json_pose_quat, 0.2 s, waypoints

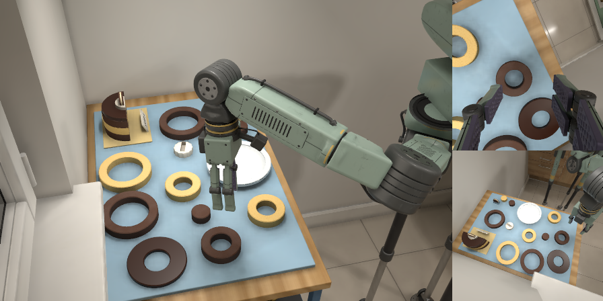R 713 50 207, -3 21 -98, 46 87 17, 61. Base. Camera 877 737 943, -17 -73 -66, -97 23 0
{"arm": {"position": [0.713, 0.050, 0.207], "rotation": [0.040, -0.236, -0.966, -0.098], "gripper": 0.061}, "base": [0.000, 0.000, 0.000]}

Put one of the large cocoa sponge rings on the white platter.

{"arm": {"position": [0.732, 0.029, 0.201], "rotation": [0.050, -0.307, -0.942, -0.126], "gripper": 0.034}}
